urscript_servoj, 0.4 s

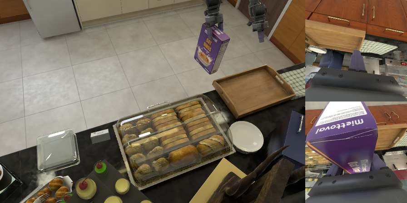R joints 105 55 -86 131 -83 -9 154, 470 -200 344, 49 12 -86, -22 97 0, 71. L joints -2 30 -24 139 14 -90 27, 444 214 201, 67 6 -74, -8 100 0, 0. Torso joints 499. Base. Camera 1403 -897 1175, -55 18 -82, 28 96 2
servoj([1.8410, 0.9555, -1.4934, 2.2875, -1.4537, -0.1635, 2.6827]) # right
rq_move(62) # right
servoj([-0.0373, 0.5210, -0.4197, 2.4332, 0.2371, -1.5718, 0.4771]) # left
rq_move(255) # left
set_torso([0.499])
set_base([0.000, 0.000, 0.0000])

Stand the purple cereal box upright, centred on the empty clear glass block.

servoj([1.8463, 0.9533, -1.4925, 2.2836, -1.4633, -0.1565, 2.6794]) # right
rq_move(77) # right
servoj([-0.0319, 0.5237, -0.4263, 2.4311, 0.2344, -1.5720, 0.4865]) # left
rq_move(254) # left
set_base([0.003, -0.045, -0.0001])
